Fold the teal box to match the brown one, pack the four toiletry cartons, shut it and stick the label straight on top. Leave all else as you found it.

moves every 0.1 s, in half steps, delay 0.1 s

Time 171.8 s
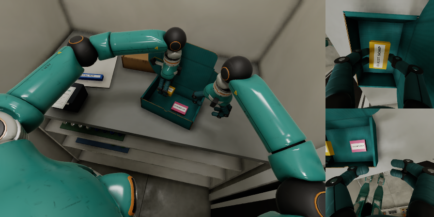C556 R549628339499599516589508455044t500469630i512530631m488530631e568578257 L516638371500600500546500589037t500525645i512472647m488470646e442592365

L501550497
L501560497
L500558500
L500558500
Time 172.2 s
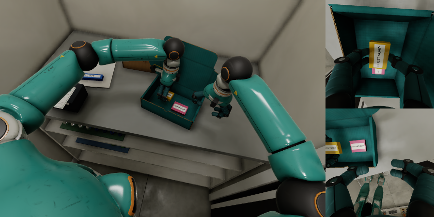C556 R549628339499599516589508455044t500469630i512530631m488530631e568578257 L516650371500600500546500589037t500525645i512472647m488470646e442598365

L500556500
L500540500
L500524500
L500518500
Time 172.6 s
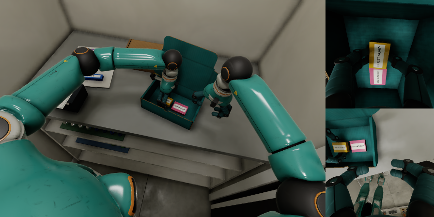C556 R549628339499599516589508455044t500469630i512530631m488530631e568578257 L516658371500600500546500589037t500525645i512472647m488470646e442602365

L500516500
L500510500
hold
hold
R492500479 Lt500495499i500507499m500502500
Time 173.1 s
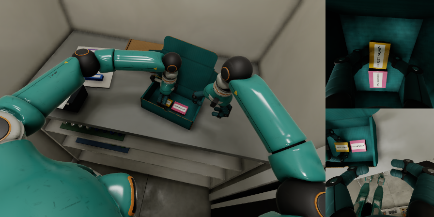C556 R549628339499599516589508455044t500469630i512530631m488530631e568578257 L516661371500600500546500589037t500525645i512472647m488470646e441603364

R484500457501498502500 L498500501t500499500i500500501m500500501
R482498447501496502500 Lt500502500i500498500m500498500
R483500451 L500500500t500503500i500497500m500497500
R489500470 L500496500t500504500i500496500m500496500
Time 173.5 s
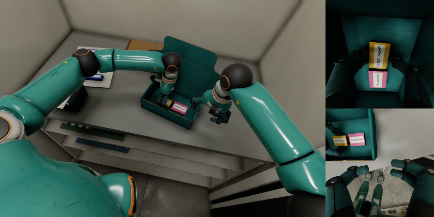C556 R546628331498599516590509457044t500469630i512530631m488530631e572578251 L516661371500600500546500589040t500527646i512471647m488469647e441603365

L500486500t500509500i500494500m500494500
L500462500i500496500m500497500
L500442500t500505500m500500501
L500432500m500501500
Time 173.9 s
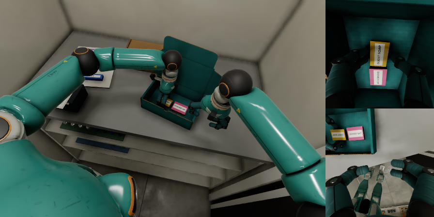C556 R545628327498599516590509457044t500469630i512530631m488530631e574578248 L516657371500600500546500589052t500534646i512466647m488464646e441601365

L500434500
L502432499
L497436499500504500500
L481456494504524499500
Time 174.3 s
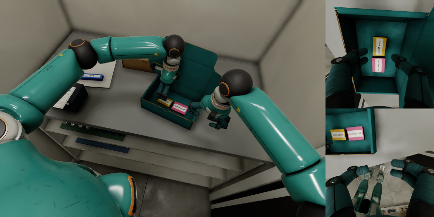C556 R545628327498599516590509457044t500469630i512530631m488530631e574578248 L516640371500600500546500589053t500536646i512465647m488465646e442592365

L463480488506546500500
R500500500 L454490485506556500500
L455488487504558499500
L455488487504558499500
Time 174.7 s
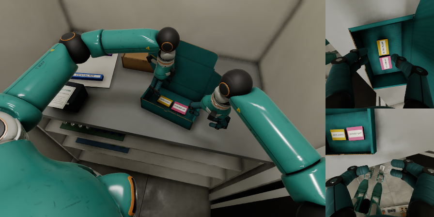C556 R545628327498599516590509457044t500469630i512530631m488530631e574578248 L509635369501600504569496572053t500536646i512465647m488465646e435590367

L454490485506558500500
L454488485506556500500
L455486487504556499500
L455488487504558499500
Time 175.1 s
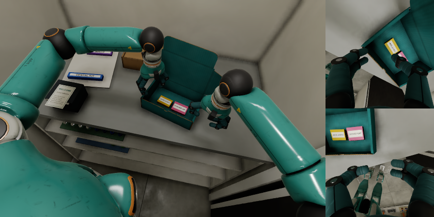C556 R545628327498599516590509457044t500469630i512530631m488530631e574578248 L499632366505600508593493535053t500536646i512465647m488465646e423589369

L454490485506558500500
L454488485506558500500
L456488487504558500500e445482495
L455488487504556499500
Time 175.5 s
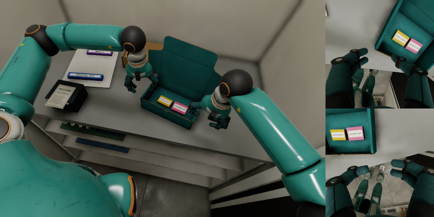C556 R545628327498599516590509457044t500469630i512530631m488530631e574578248 L489630363510599510599491490053t500536646i512465647m488465646e411587370

L457490489506552498500
L474496493503534501500
L493498498
L500498500500500500500
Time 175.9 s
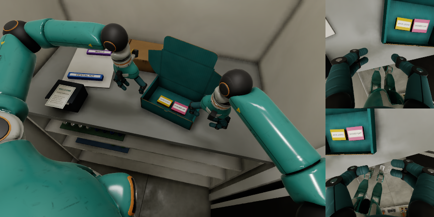C556 R545628327498599516590509457044t500469630i512530631m488530631e574577248 L481627360514599509589492456053t500536646i512465647m488465646e400584368

hold
L500500500
hold
hold
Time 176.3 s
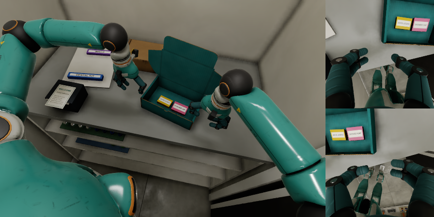C556 R545628327498599516590509457044t500469630i512530631m488530631e574577248 L481627360514599509589492455053t500536646i512465647m488465646e400584368

hold
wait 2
B504502499
L502502499 B514509497
B525516494
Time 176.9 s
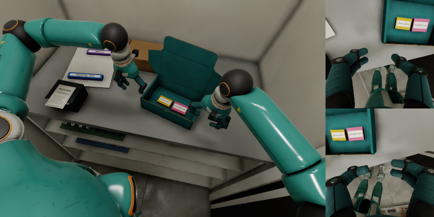C556 R545628328498599516590509457044t500469630i512530631m488530631e574577248 L481627361514599509589492455053t500536646i512465647m488465646e401584369

B530518493
B525515494
B513508497
hold
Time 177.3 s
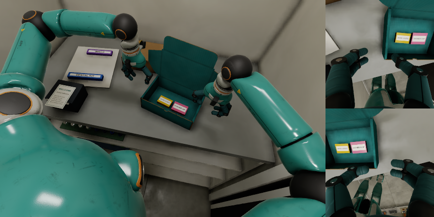C556 R550629341498599515589509455044t500469630i512530631m488530631e576578259 L486629375514599508588491454053t500536646i512465647m488465646e406584383

L496492489
hold
hold
hold
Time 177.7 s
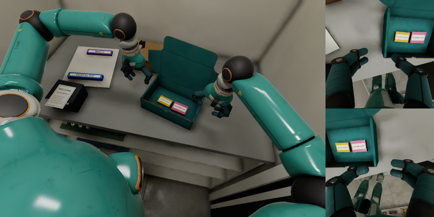C556 R549628339498599516589509455044t500469630i512530631m488530631e576577259 L486627373514599509588492454053t500536646i512465647m488465646e406584383

hold
hold
L488534513500488500500i500501500m500501500
R501502502 L474562533498476501500
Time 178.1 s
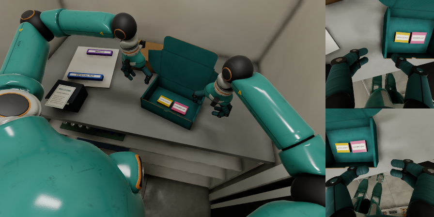C556 R549628339498599516589509455044t500469630i512530631m488530631e576577260 L486628374514599509589491455053t500536646i512465647m488465646e406584383

L457548555496462500500
L443516571496448500500
L437502575496442500500
L437500577494440500500
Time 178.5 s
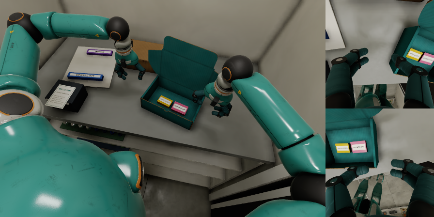C556 R550628340498599516589509455044t500469630i512530631m488530631e576577260 L475637387511599510599491487052t500536646i512466647m488466646e396586381

L438500579494440500500
L438500579496442500500
L439500577496442501500
L439498577496442501500
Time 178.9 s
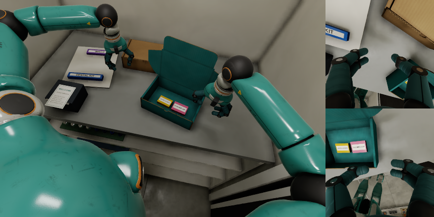C556 R550628340498599516589509455044t500469630i512530631m488530631e576577260 L461637405507599509594491532052t500536646i512466647m488466646e386582377

L438500579496442501500
L438500579496442500500
L438500579496442500500
L436500580494440502500
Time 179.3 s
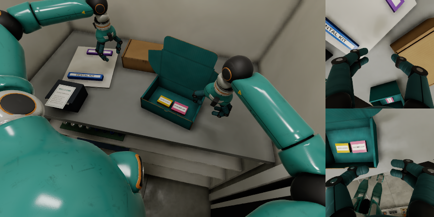C556 R550628340498599516589509455044t500469630i512530631m488530631e576577260 L447636422503600507571493570052t500536646i512466647m488466646e383582376

L440500579494442502500
L440500579496442501500
L438500579496442501500
L442506578498444501500
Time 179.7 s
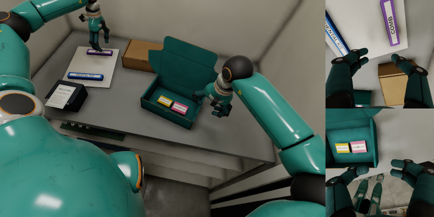C556 R550628340498599516589509455044t500469630i512530631m488530631e576577260 L433637440500600502532498595052t500536646i512466647m488466646e387584378

L456528558498458501500
L469546537498472501500
L483540522501484502500
L492522512
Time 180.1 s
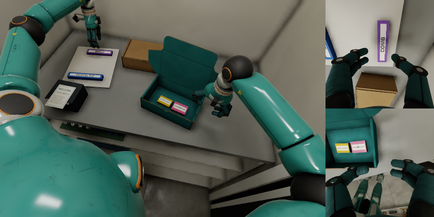C556 R550629340498599516589509455044t500469630i512530631m488530631e576578260 L424644451500600500503500600052t500536646i512466647m488466646e396589382

L498508505500498500500
hold
hold
L500500500
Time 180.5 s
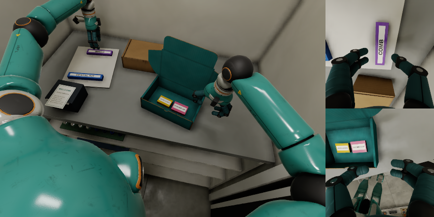C556 R550628340498599516589509455044t500469630i512530631m488530631e576577260 L423645452500600499502501600052t500536646i512466647m488466646e397590382

hold
hold
L499522503
L498542507
L498550507502500499500
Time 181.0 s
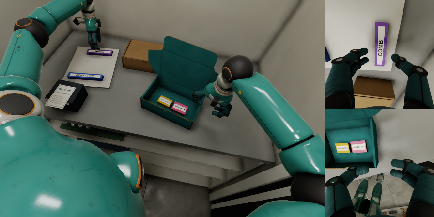C556 R550628340498599516589509455044t500469630i512530631m488530631e576577260 L423648452500600500502500600052t500536646i512466647m488466646e397590382

L498548505
L498536501
L500522500
L500516500
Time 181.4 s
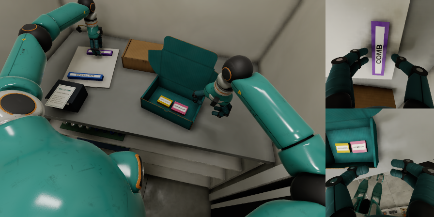C556 R549628340498599516589509455044t500469630i512530631m488530631e576577260 L423657453500600500502500600052t500536646i512466647m488466646e398595382

L500516500
hold
hold
hold
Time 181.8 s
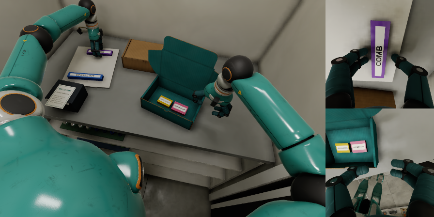C556 R550628340498599516589509455044t500469630i512530631m488530631e576577260 L423659453500600500502500600052t500536646i512466647m488466646e398596382

hold
Lt500496500i500504500m500504500
Lt500495500i500505500m500505500
Lt500495500
Lt500494500i500505500m500505500
Lt500494500m500505500
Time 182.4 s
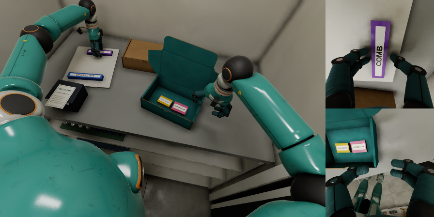C556 R550628340498599516589509455044t500469630i512530631m488530631e576578260 L423659453500600500502500600047t500532646i512467647m488470647e398596382

Lt500494500m500505500
Lt500494500i500501500m500505500
Lt500494500m500505500
Lt500494500m500505500
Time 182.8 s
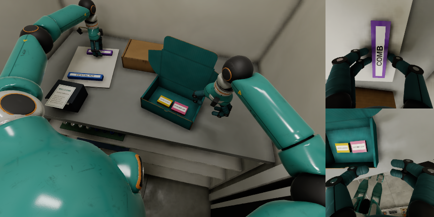C556 R550628340498599516589509455044t500469630i512530631m488530631e576577260 L423659453500600500502500600038t500527646i512467647m488475647e398596382

R500500500 Lt500497499i500502500m500501500
Lt500493498i500506499m500504499
Lt500489496i500508498m500507497
Lt500488496i500509498m500508497
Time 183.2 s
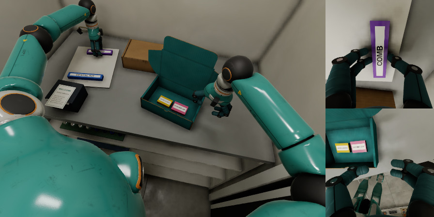C556 R550629340498599516589509455044t500469630i512530631m488530631e576577260 L423659453500600501502499600036t500525646i512467647m488476647e398596382

Lt500488496i500507498m500510497
Li500505500m500511498
L500492500t500490497
L500474500i500504500
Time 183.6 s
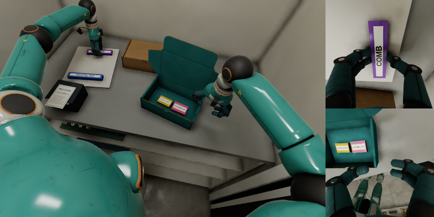C556 R550628340498599516589509455044t500469630i512530631m488530631e576577260 L423660453501600501502499600030t500522645i512474645m488476646e398596382

L500438500
L504408494
L518410474498504501500
L535428452498508501500
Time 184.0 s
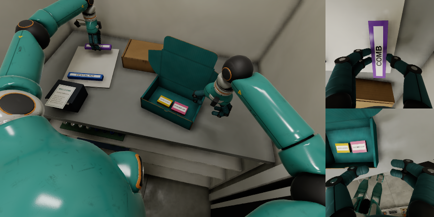C556 R550628340498599516589509455044t500469630i512530631m488530631e576577260 L423647453500600501502499600030t500522645i512474646m488476647e397590382

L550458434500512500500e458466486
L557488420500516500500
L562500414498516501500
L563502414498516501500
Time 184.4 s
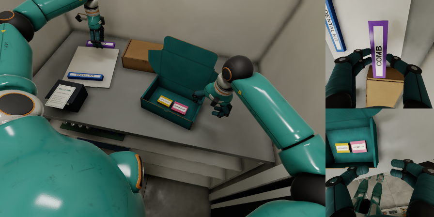C556 R550628340498599516589509455044t500469630i512530631m488530631e576577260 L433637439500600501511499599030t500522645i512474646m488476647e389583379

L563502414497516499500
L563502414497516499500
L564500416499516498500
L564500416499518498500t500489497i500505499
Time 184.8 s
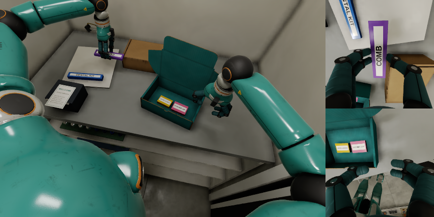C556 R550628340498599516589509455044t500469630i512530631m488530631e576577260 L448637420499600501523500597030t500522645i512474646m488476647e386582377

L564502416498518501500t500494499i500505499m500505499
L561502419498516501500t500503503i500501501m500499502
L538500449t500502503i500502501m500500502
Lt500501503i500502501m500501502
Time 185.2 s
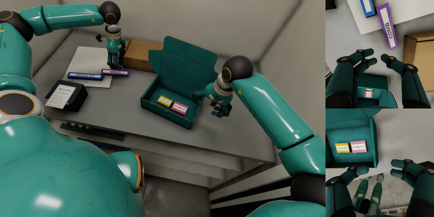C556 R550628340498599516589509455044t500469630i512530631m488530631e576577260 L462637401500600501536499593011t500511643i512479645m488487645e390584379

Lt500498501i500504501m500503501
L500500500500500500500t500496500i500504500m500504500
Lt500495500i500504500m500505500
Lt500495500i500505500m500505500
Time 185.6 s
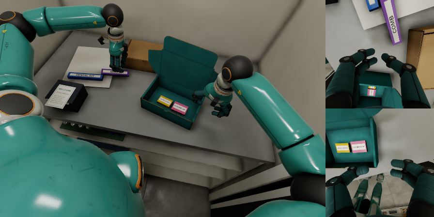C556 R549628340498599516589509455044t500469630i512530631m488530631e576577260 L463637399500600501536500593010t500512645i512482647m488488647e391584380

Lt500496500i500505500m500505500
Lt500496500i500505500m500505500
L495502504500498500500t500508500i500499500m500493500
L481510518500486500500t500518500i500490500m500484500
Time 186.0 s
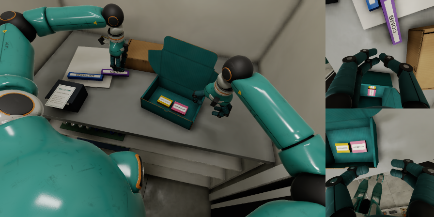C556 R550628340498599516589509455044t500469630i512530631m488530631e576577260 L463637399500600501536500593000t500506645i512487647m488494647e391584380

L466516530500476500500t500525500i500481500m500477500
L462520534500472500500t500522500i500481500m500478500
L462520536500472500500
L462520536500470500500
